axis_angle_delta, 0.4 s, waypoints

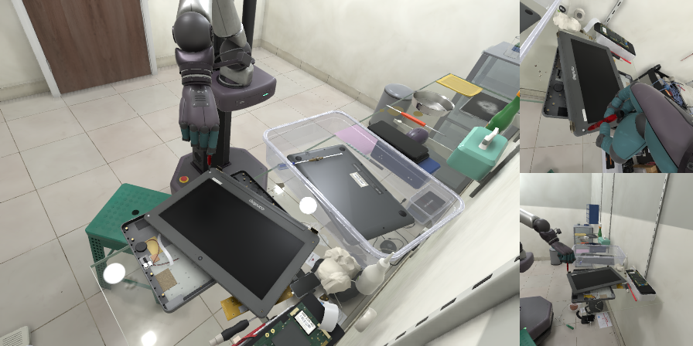R 473 -397 92, 4 -3 -100, 89 -46 5, 1, tips 18 34 106, 19 55 108, 7 45 63, -10 43 56, -22 42 51. Camera 878 -664 503, -48 53 -70, 65 75 12

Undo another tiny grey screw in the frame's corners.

position: -0.2 0.1 0.3; rotation: -0.01 -0.01 -1.00 41.6; gripper: 0.0; thumb: 0.0 0.5 -0.2; index: 0.1 -0.5 -0.3; middle: 0.0 0.0 0.0; ring: 0.0 0.0 0.0; little: 0.0 0.0 0.0
